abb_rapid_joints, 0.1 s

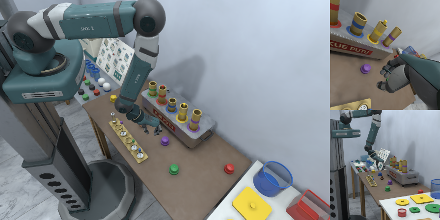R joints 9 74 129 -60 0, 405 -38 162, 0 0 -100, 99 -15 0, 22, tips 15 28 124, 24 65 126, 7 66 126. Torso joints 931. Camera 330 -589 900, 17 68 -72, 98 -18 6
MoveAbsJ [8.8,74.1,128.8,-59.9,0.2], vmax, fine, tool0;
g_MoveTo 21.9;
Set_thumb [14.9,28.4,124.5];
Set_index [23.8,65.1,125.6];
Set_middle [6.6,65.6,125.6];
Set_torso [930.9];

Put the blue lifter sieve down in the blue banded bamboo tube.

MoveAbsJ [13.7,81.1,128.0,-65.9,-0.2], vmax, fine, tool0;
Set_thumb [14.9,28.6,124.5];
Set_middle [6.5,66.2,125.2];
